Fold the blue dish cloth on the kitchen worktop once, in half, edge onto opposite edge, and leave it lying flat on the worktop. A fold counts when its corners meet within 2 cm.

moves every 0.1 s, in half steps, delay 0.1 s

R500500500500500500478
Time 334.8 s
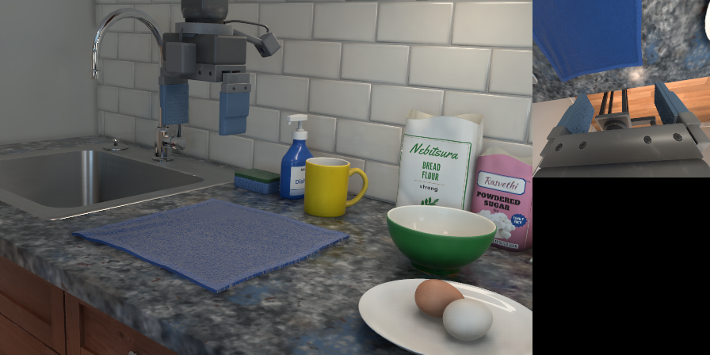C513 R482527433500600500576500435094

R508504503
R519512508500500502460
R539526514500500502460
R558540522500498500460
R570550525500498500460
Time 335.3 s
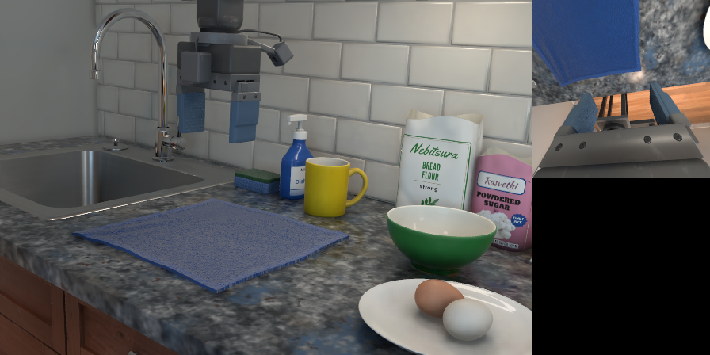C513 R487531435500600500576500435076

R574556527500498500460
R572562527500498500465
R568568524500496498500
R556568519
R541564514
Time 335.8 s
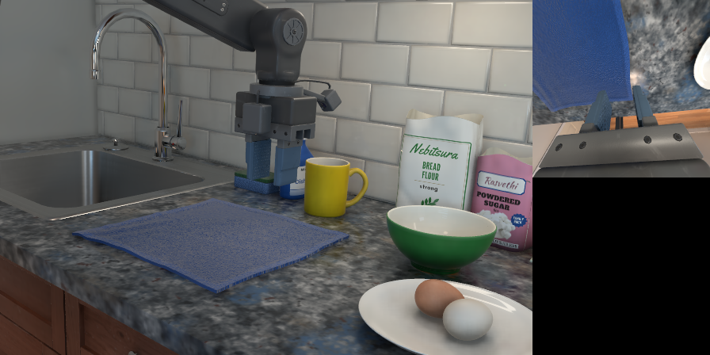C513 R506547441500600500578500437031

R525552510
R514540505
R506526503
R502514500
R500508500
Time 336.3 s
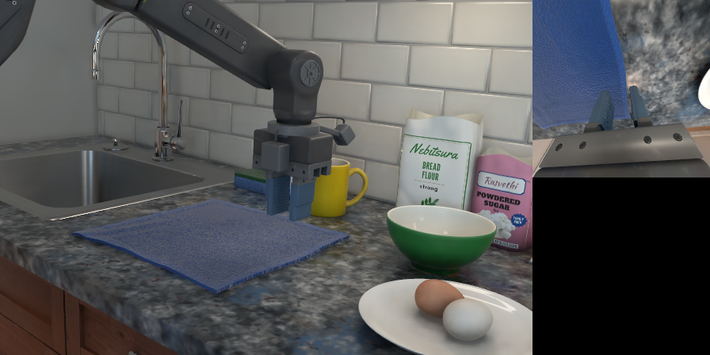C513 R511558443500600500578500437028

hold
hold
hold
R500516500
R500536500
R500552500
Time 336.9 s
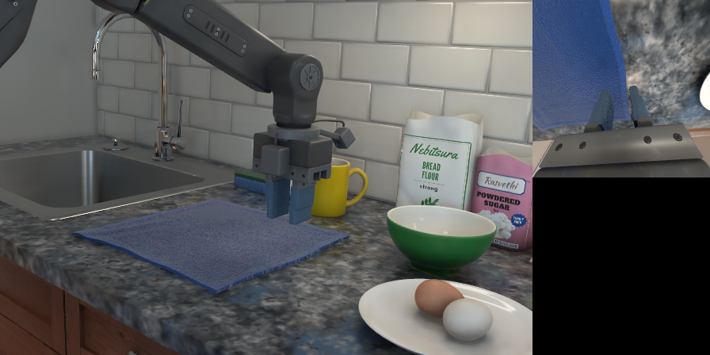C513 R511560443500600500578500437028

R500556500
R500552500
R500540500
R500528500
R500518500
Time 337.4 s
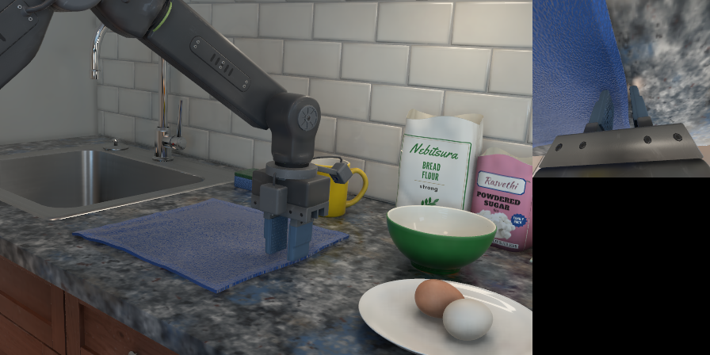C513 R511573443500600500578500437028

hold
R500506500
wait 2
R496506502500500500490
R494504503500500500490
R491504505500500500490
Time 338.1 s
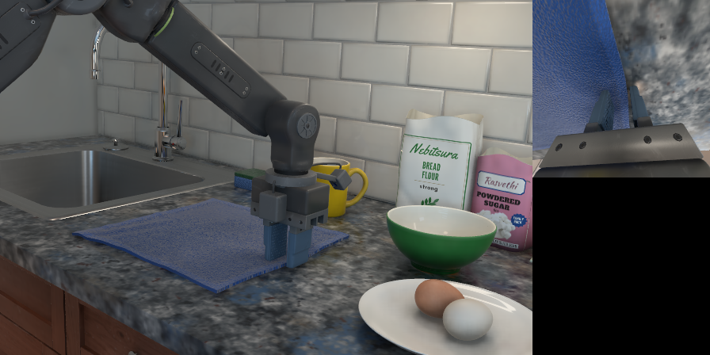C513 R511574444500600500578500437028

R491504507
R491504505498500500491
R491504505498500500491
R494504503500498500492
hold
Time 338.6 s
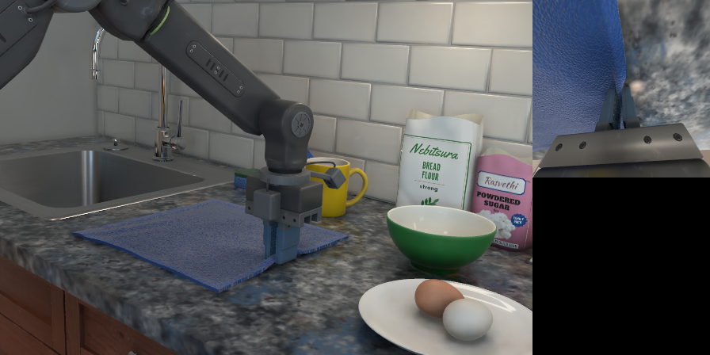C513 R509574445500600500578500437007

R498504500500500502495
hold
hold
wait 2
R496494502
R493482505
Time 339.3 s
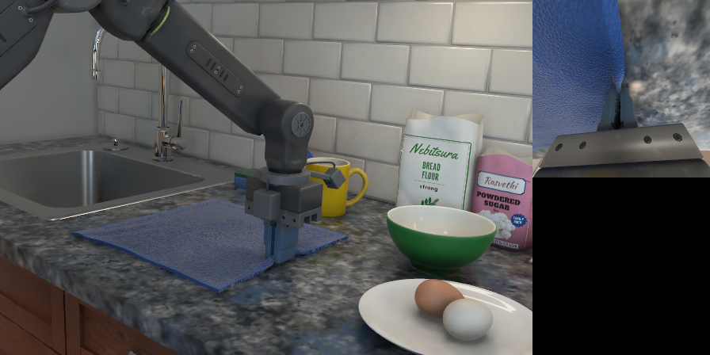C513 R508574445500600500578500438004

R487474511
R485472515
R478480516
R476486520
R474492522
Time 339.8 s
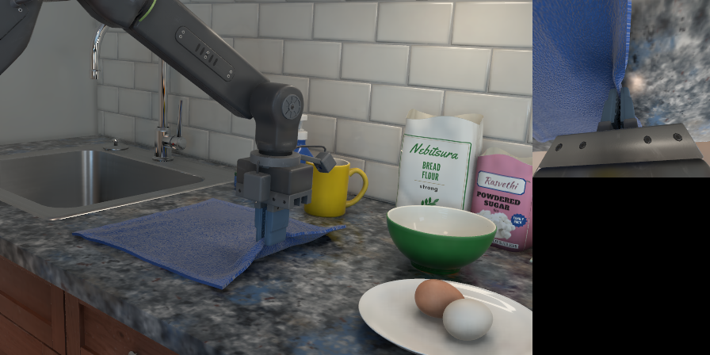C513 R504569448500600500578500438004

R474496522
R472498521
R474498522
R472500523
R472502523
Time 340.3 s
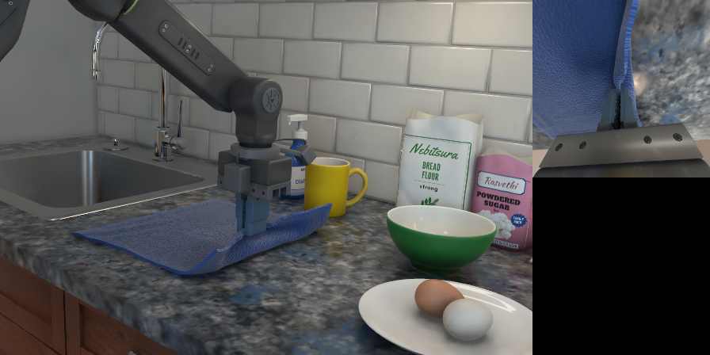C513 R497568454500600500578500438004

R467500527
R463496531
R452494538
R444490545
R439488551
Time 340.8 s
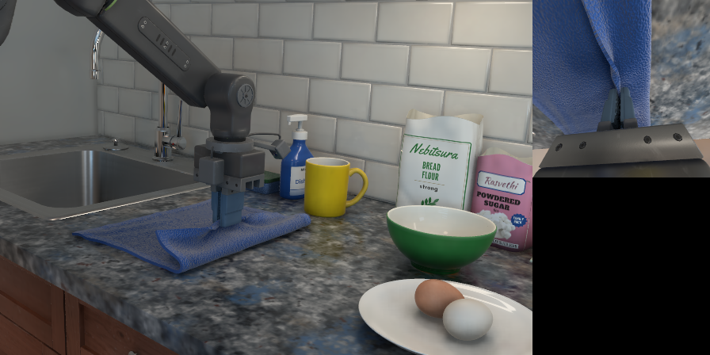C513 R487567462500600500578500438004

R437486550
R437486552
R437488552
R435492552
R435494552
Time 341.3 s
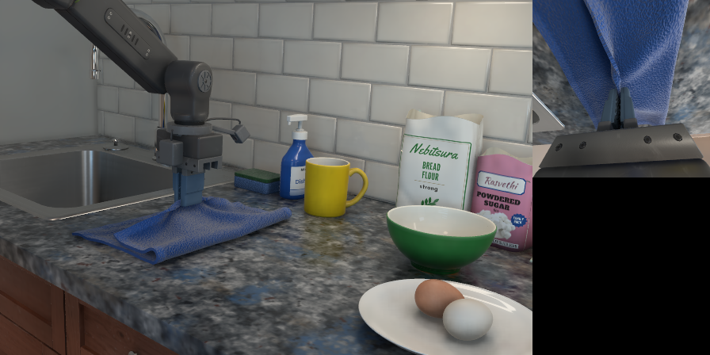C513 R470564476500600500578500438004

R439502551
R446512545
R459522534
R472528523
R481528514
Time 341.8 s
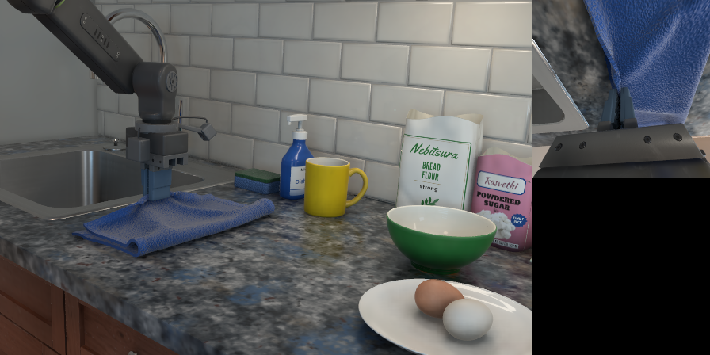C513 R456566487500600500578500438004

R487520511
hold
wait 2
R500500500500500500524
hold
hold
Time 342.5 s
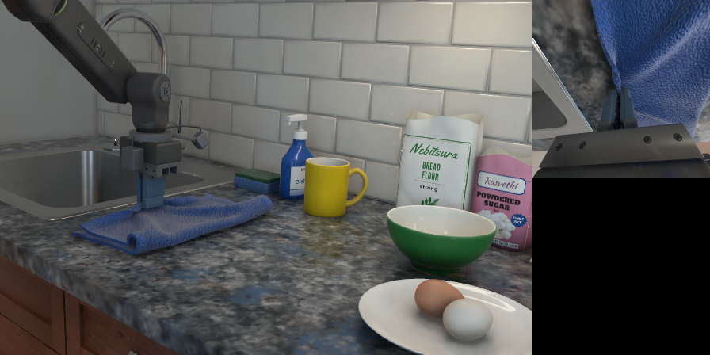C513 R454570489499600500578501438004

hold
hold
hold
hold
R504486502
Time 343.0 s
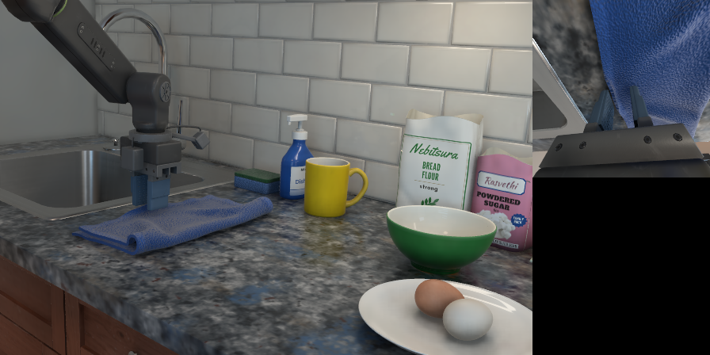C513 R454570489499600500578501438028

R508466505500500500496
R531450509
R561446514500500500494
R585458516
R597478517
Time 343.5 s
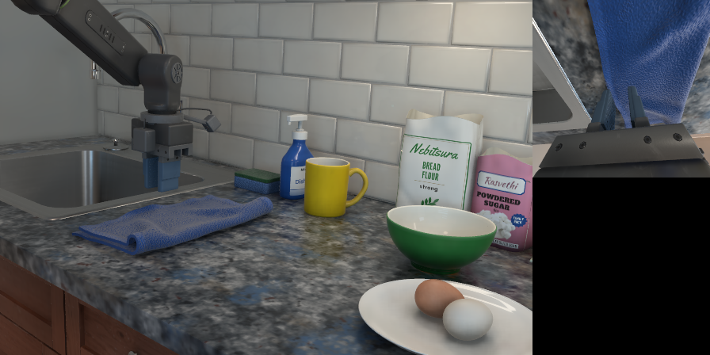C513 R461561491499600500578501438022

R603500518
R603514518
R593528515
R581540512500500498500
R561548510
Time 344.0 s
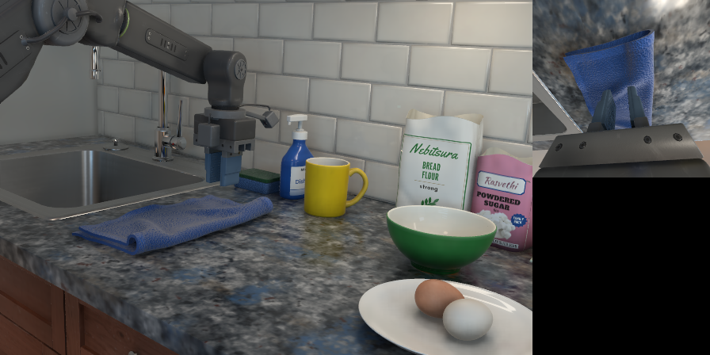C513 R486561495499600500578501438022

R539548508
R520540504
R510530503
R504518500
hold
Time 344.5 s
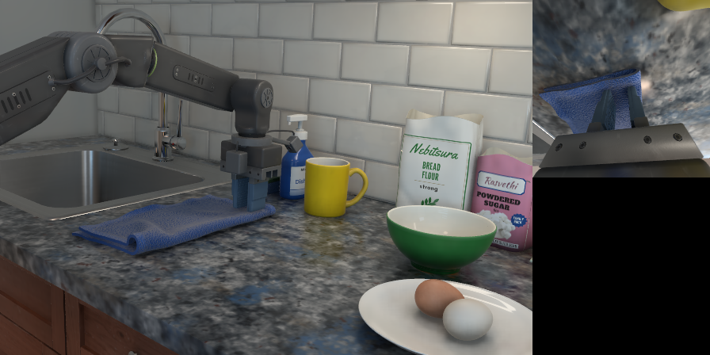C513 R496572497500600500578500438022

hold
R496482496
R491462489
R475446471
R458444452
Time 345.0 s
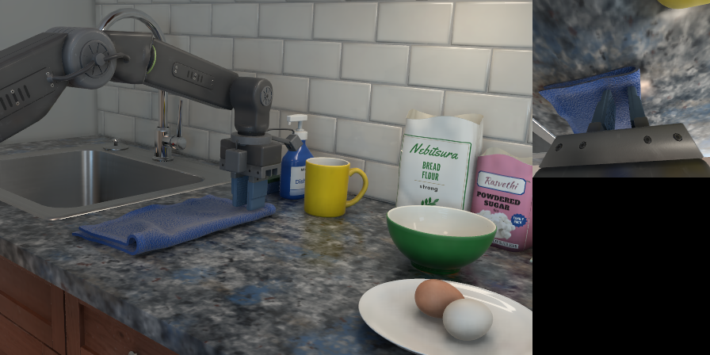C513 R495569496500600500578500438022

R446454437
R440468428
R437482424
R435490422
R435500422
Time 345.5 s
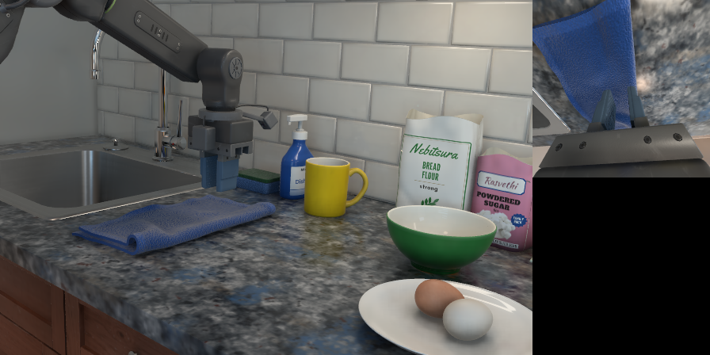C513 R482558480500600501578500438022

R435508424
R437516424
R439522426
R446532433
R453538443
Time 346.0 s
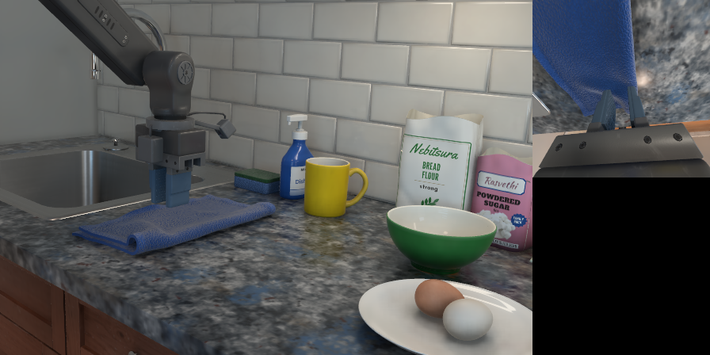C513 R465561460500600501578500438022

R466542459
R476540474
R487534485
R495524493
R500512498
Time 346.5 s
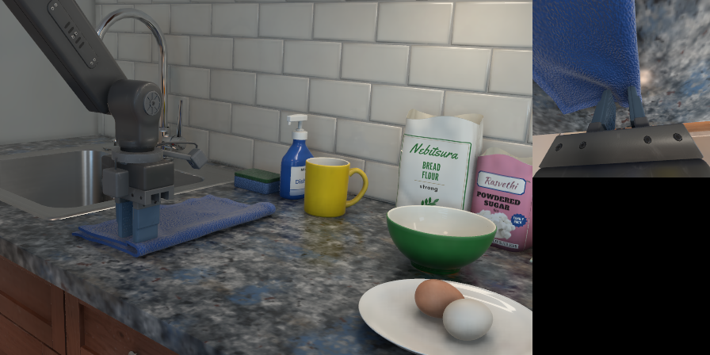C513 R457571450500600500578500438022

hold
hold
hold
R500478502500500500534
R498450502
R495420508
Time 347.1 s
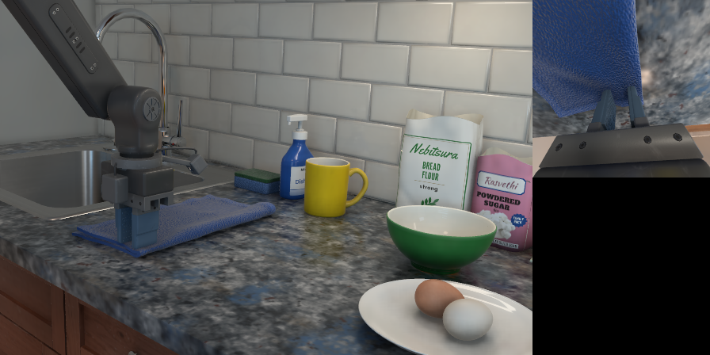C513 R457569450500600500578500438022

R491402515
R484396525
R477402532
R472420538
R472438540
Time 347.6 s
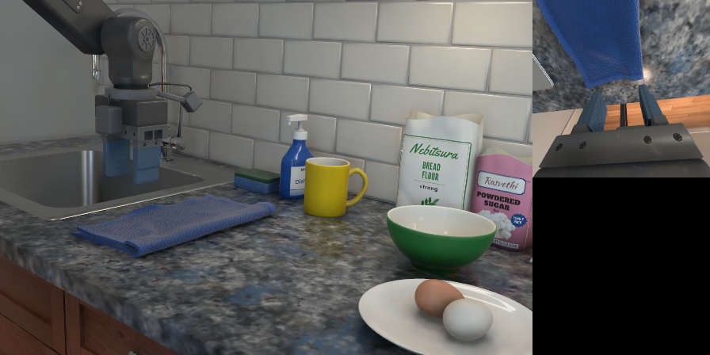C513 R454547454500600500578500438056

R477460532
R484476523
R491490513
hold
R500500500
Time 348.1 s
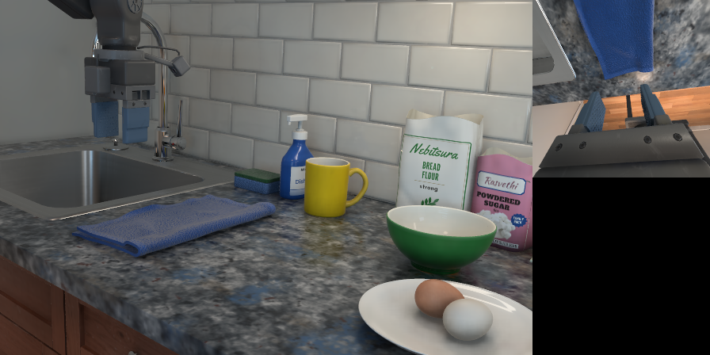C513 R448537461500600500578500438056

hold
hold
hold
hold
hold
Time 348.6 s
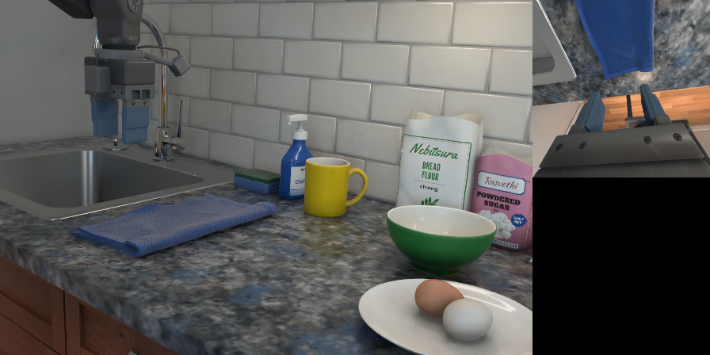C513 R448537461500600500578500438056

hold
hold
hold
hold
hold
